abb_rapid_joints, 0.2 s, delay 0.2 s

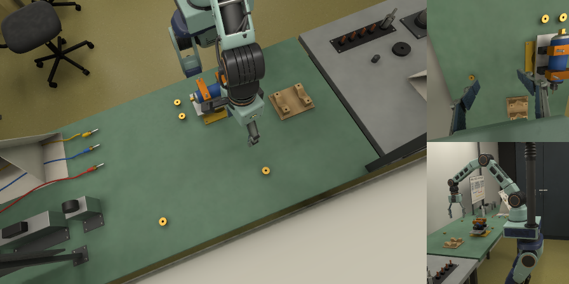R joints 12 35 3 87 -2 59 -107, 567 -96 152, -2 0 -100, -99 -15 2, 100. Torso joints 388. Base. Camera 832 -214 789, -37 4 -93, 36 93 -11
MoveAbsJ [12.3,35.1,3.3,86.9,-2.4,59.1,-107.2], vmax, fine, tool0;
g_MoveTo 100.5;
Set_torso [388.5];
Set_base [0.0,0.0,0.0];

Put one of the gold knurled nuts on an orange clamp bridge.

MoveAbsJ [8.5,52.6,4.9,61.3,-4.4,66.4,-107.7], vmax, fine, tool0;
Set_base [-0.1,-0.1,0.0];
